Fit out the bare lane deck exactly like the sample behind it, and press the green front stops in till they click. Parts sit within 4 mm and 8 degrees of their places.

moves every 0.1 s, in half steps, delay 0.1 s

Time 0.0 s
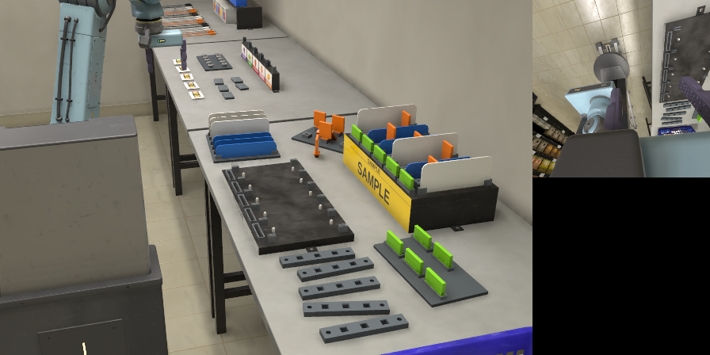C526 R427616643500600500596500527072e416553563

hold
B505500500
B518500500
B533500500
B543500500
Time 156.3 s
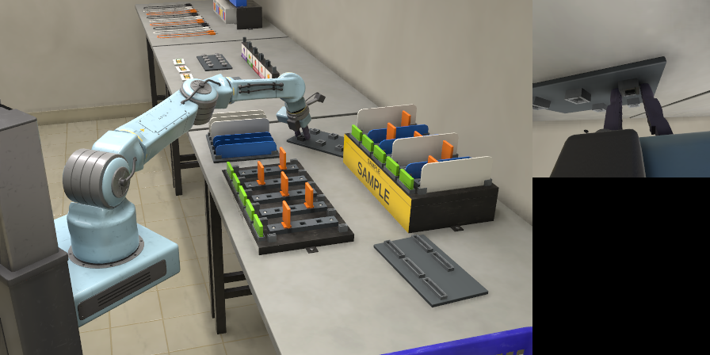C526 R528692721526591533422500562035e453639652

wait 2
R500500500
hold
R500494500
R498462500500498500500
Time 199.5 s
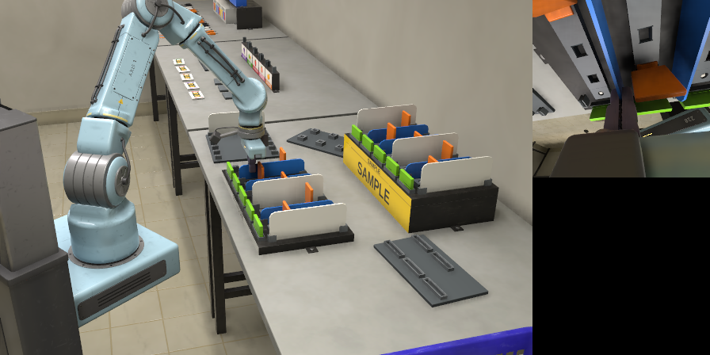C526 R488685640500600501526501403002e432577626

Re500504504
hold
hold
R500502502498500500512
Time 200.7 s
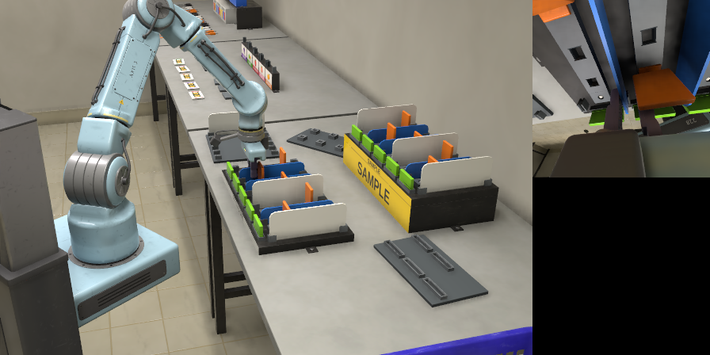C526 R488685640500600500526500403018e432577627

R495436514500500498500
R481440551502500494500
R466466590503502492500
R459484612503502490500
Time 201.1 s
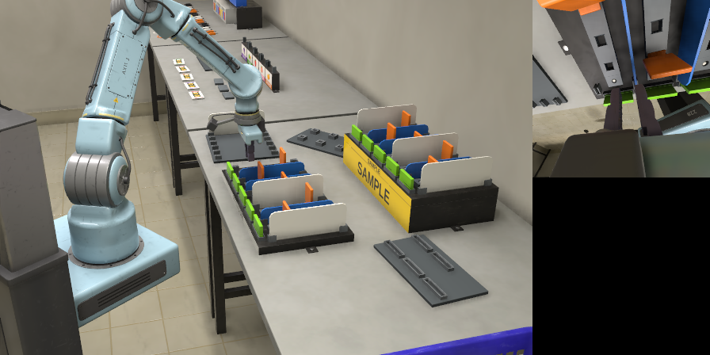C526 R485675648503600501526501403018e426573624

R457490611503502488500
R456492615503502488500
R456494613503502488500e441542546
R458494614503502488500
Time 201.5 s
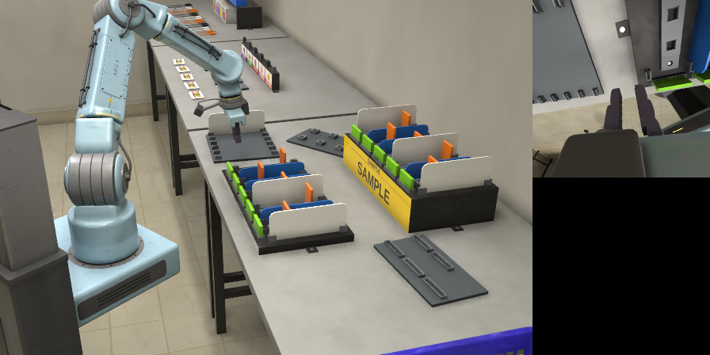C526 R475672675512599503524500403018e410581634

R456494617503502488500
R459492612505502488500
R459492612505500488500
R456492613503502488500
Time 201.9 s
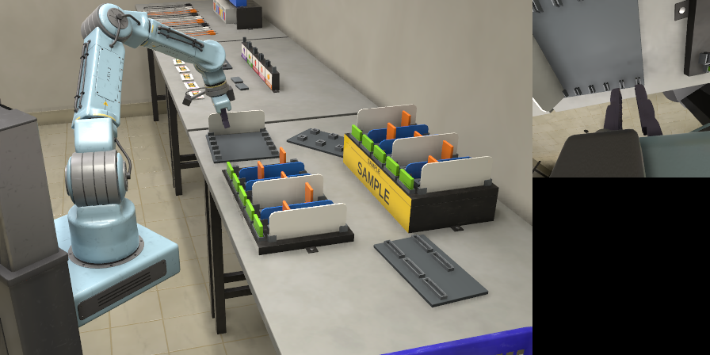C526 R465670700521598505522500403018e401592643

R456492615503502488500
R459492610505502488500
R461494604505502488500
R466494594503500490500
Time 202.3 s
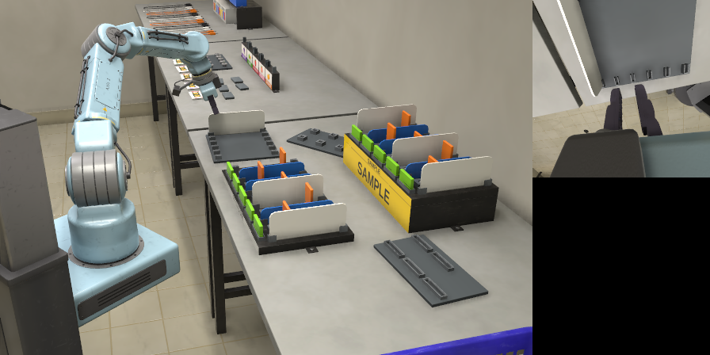C526 R456669724530595506520500402018e399607652

R473496578503500492500
R485496547
R495498518502500498500
R500498502
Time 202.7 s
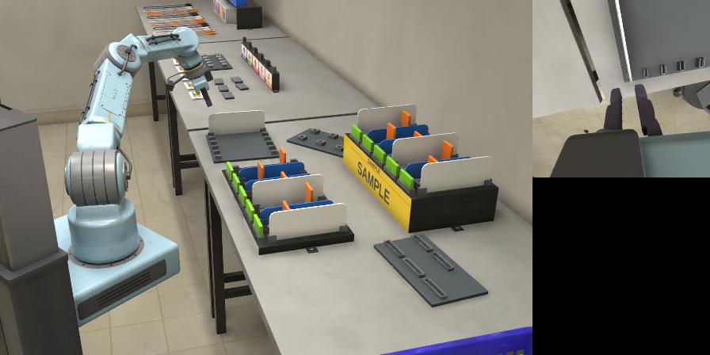C526 R452668735533594507520500402018e403617656

hold
hold
R514508499
R528518498
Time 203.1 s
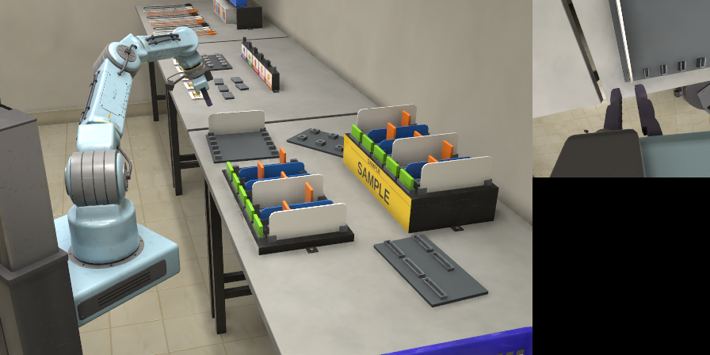C526 R453669734533594508520501402018e403617656

R536524496
R534522496e514516505
R524528496500498500500
R508534499
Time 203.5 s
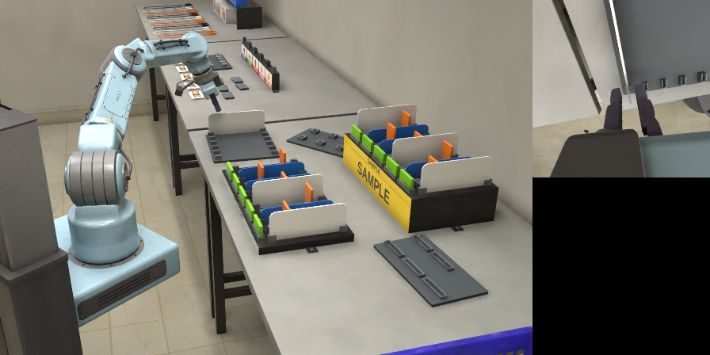C526 R460674734533594508521501402018e406620657

R500534498
R500534496
R500522496
hold
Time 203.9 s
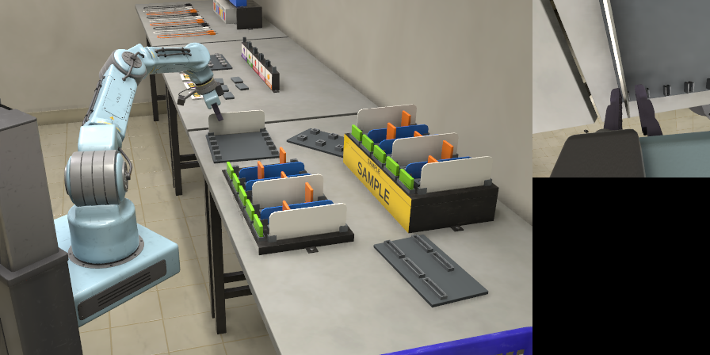C526 R460681733533594508521501402018e405622658

R500500500
R500500500500500500482
hold
hold
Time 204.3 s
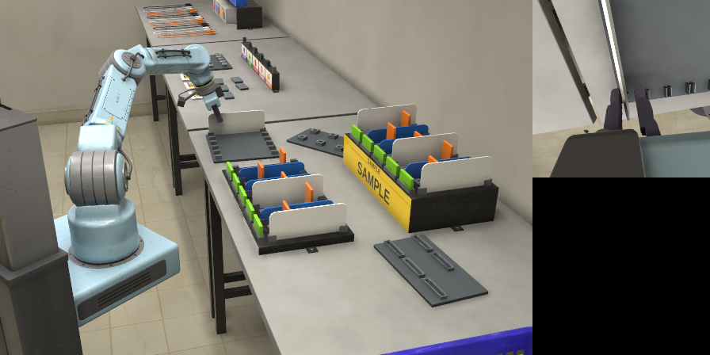C526 R460681733533594508521501402007e405622658

hold
hold
hold
hold
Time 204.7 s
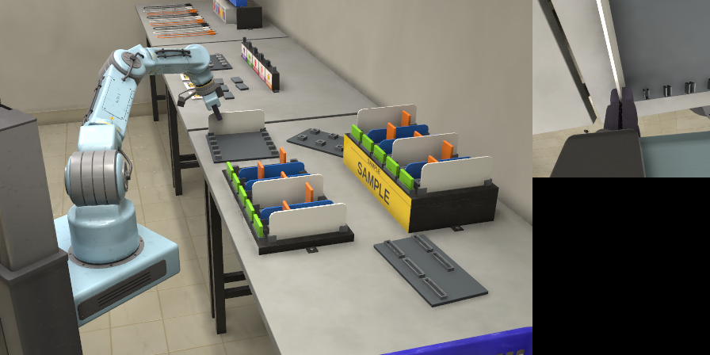C526 R460681733533594508521501402002e405622658

hold
R500462496
R505428486
R515438457
R523472431
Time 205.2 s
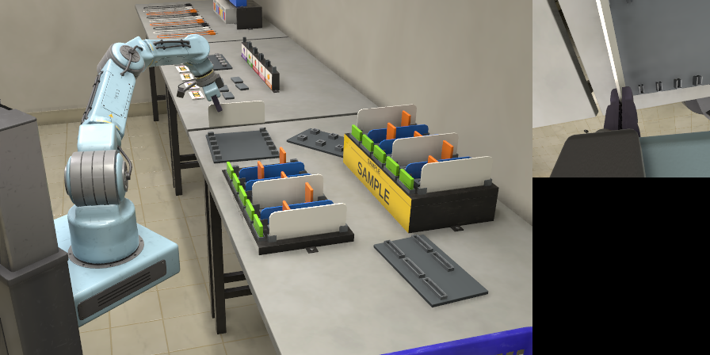C526 R461671729533594508521501402002e404613655

R526486412500498500500
R531488398
R536490386498498500500e481428455
R540492378498498500500e491430451
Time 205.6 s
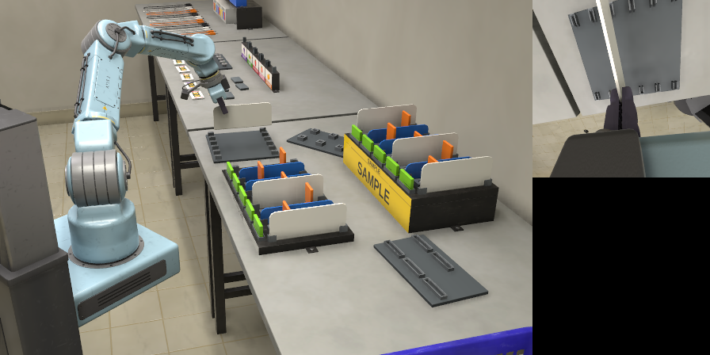C526 R468668708533594509523501403002e398597646

R540492374498498500500e501428448
R540492374498498500500e514428447
R540492374500498500500e522432443
R540490374500498500500
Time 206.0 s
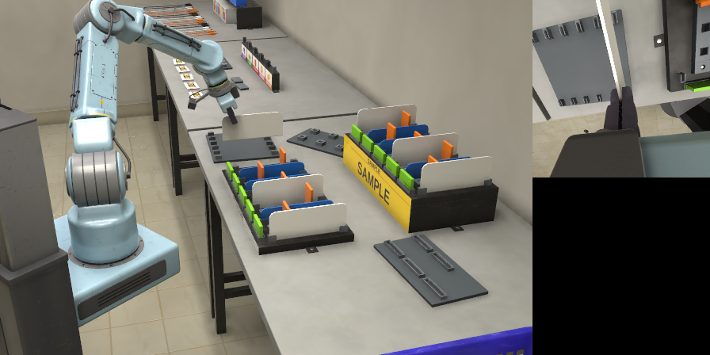C526 R477666681533594509525501403002e401581634

R538494378498498500500
R528510408498498500500
R520526439
R512522469
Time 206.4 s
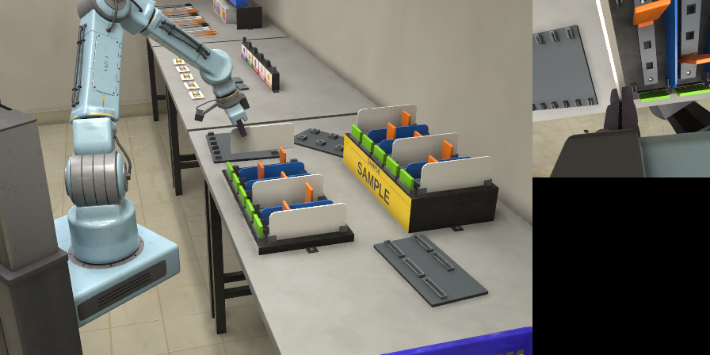C526 R483669660532594509526500404002e408572625

hold
hold
hold
R498510500
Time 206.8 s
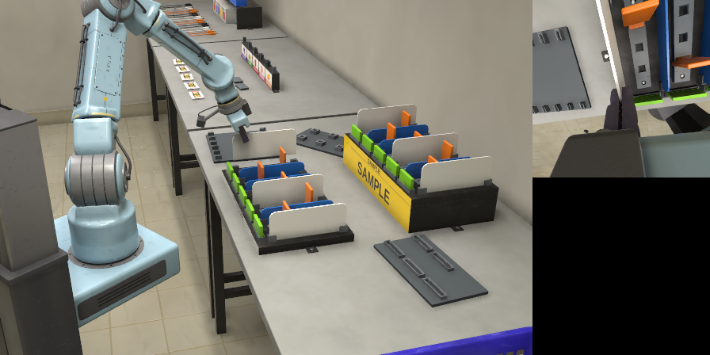C526 R484669659533594509526500403002e409572625

R498520500502498498500
R500526500
R500528500
R500530500
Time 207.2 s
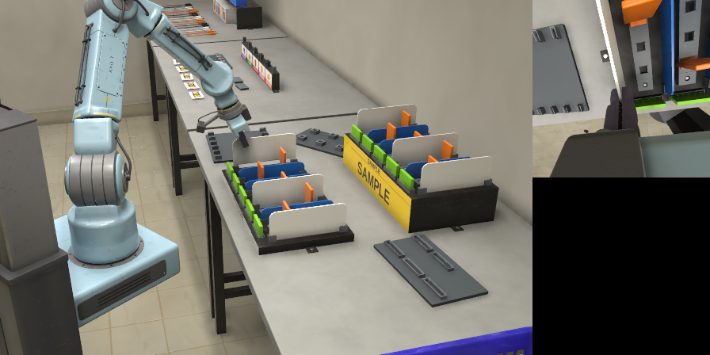C526 R484675659533594510527501404002e411574626

R500526500
R500516500
hold
hold
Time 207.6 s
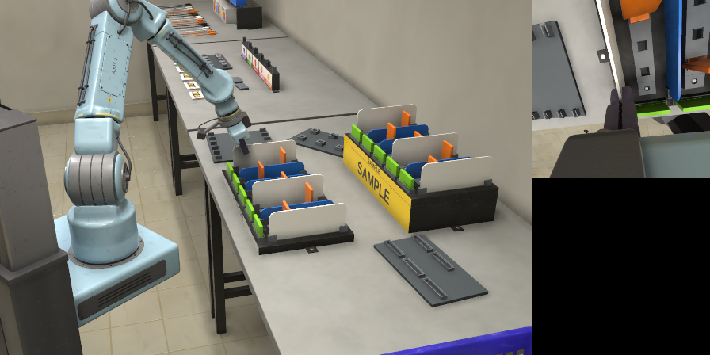C526 R484678659533594510527501404002e413575627

R500502502500500500512
R500500502
hold
R500500502
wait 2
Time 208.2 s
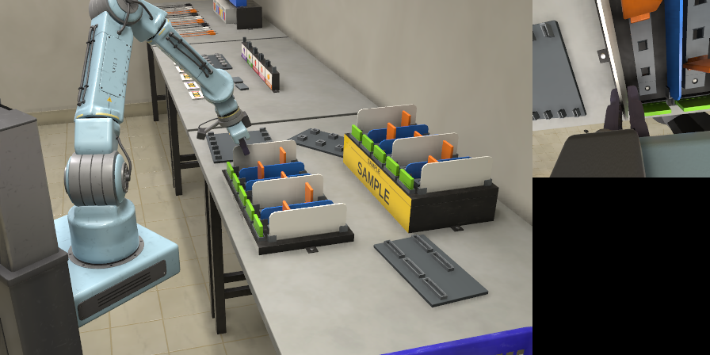C526 R484678659533594510527501404018e413575628

hold
hold
R500470500
R498440500
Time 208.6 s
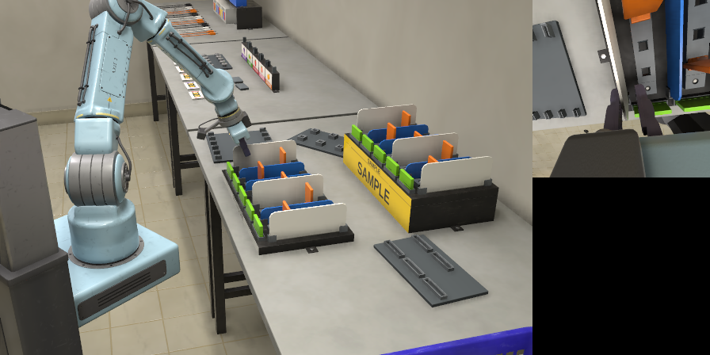C526 R484677659533594510527501404018e412574626

R486418497
R474408494500500500540
R453416489500500500540
R435432484500500500540e434470444
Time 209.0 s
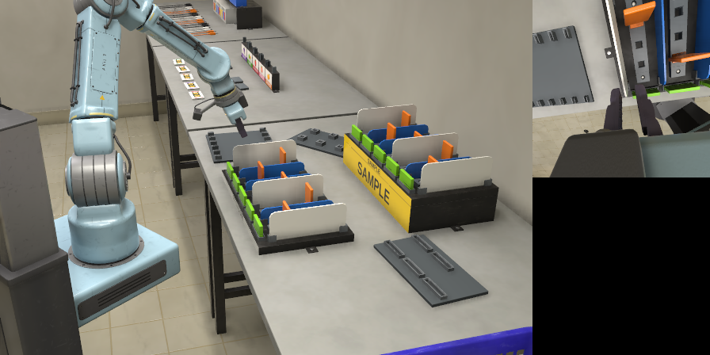C526 R480659658533594511527501404026e402566616

R433448484500500500540
R447464484
R472482492
hold
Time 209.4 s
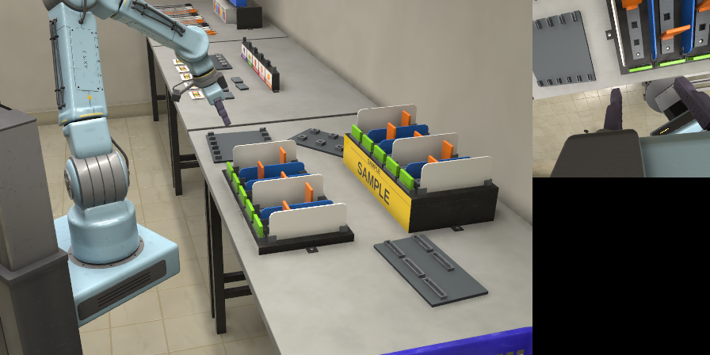C526 R467648654533594511527501404071e392562607

hold
hold
hold
hold
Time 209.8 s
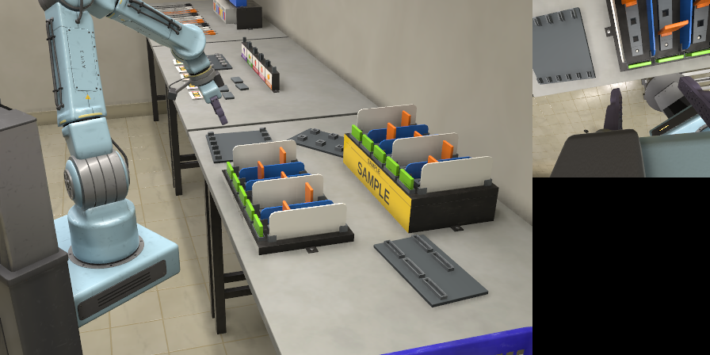C526 R467648654533594510527501404071e392562607

hold
hold
hold
hold
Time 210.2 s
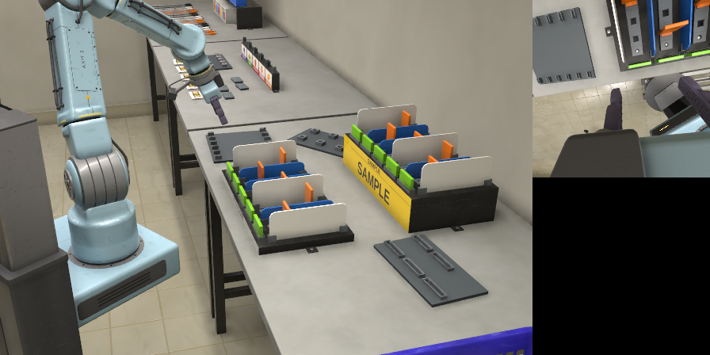C526 R467648654533594510527501404071e392562607

hold
hold
hold
hold
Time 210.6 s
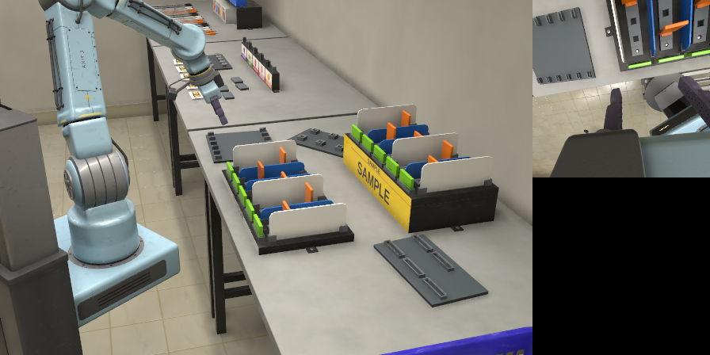C526 R467648654533594510527501404071e392562607

hold
hold
hold
hold
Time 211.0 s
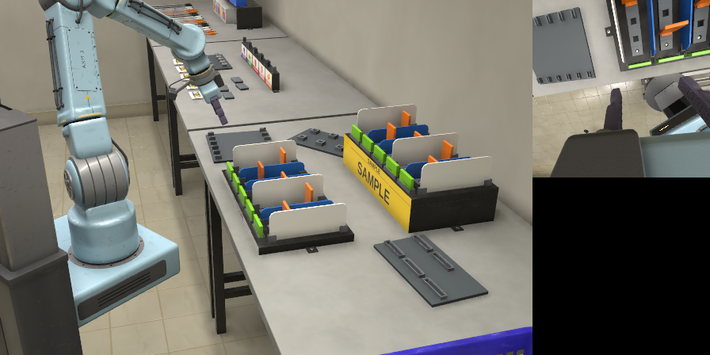C526 R467648654533594510527501404071e392562607

hold
hold
hold
hold
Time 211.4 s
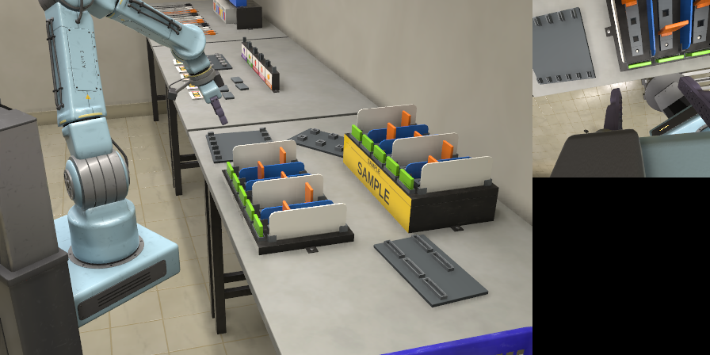C526 R467649654533594510527501404071e392562607

done
